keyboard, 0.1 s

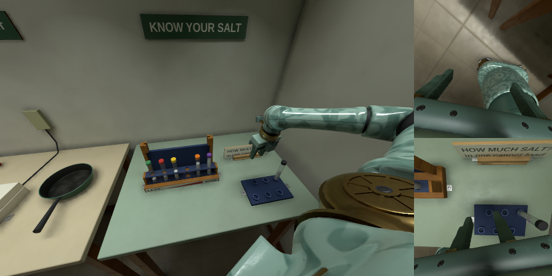R 220 425 446, -8 98 18, 92 0 40, 40. L -325 657 -57, 0 100 0, 79 0 61, 110. Base. Head -38 37. Camera 1418, 0 60 80, 100 0 0

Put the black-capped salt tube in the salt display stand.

R> d24 f1 w1
